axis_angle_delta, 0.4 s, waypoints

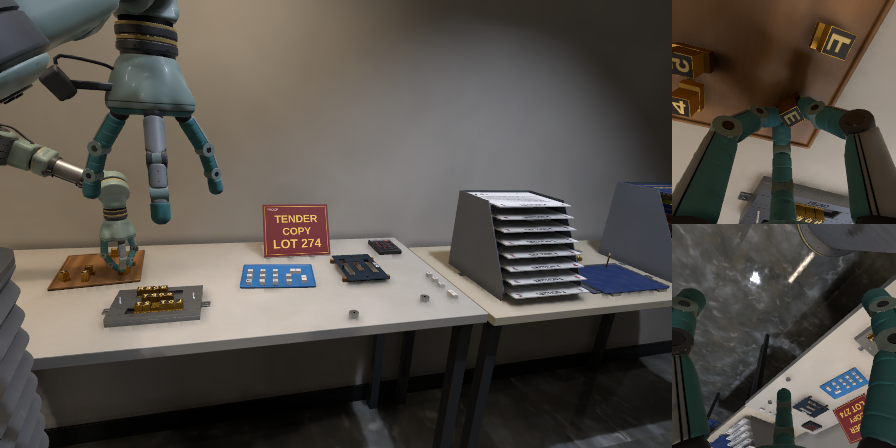R 420 -166 411, 0 0 -100, 0 100 0, 142, tips 0 -82 147, 71 41 147, -71 41 147. L 315 557 33, 0 0 -100, 72 70 0, 11, tips 0 22 149, 6 -6 145, -6 -6 145. Base. Camera 415 -653 519, 42 86 -29, 90 -43 6

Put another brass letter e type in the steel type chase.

right position: 0.0 0.0 0.0; rotation: 0.70 -0.70 0.14 0.1
left position: 0.0 0.0 5.8; rotation: -0.90 -0.44 0.05 0.1; gripper: 0.0; thumb: 0.0 -2.6 -1.3; index: -1.1 1.8 -1.1; middle: 1.1 1.7 -1.1
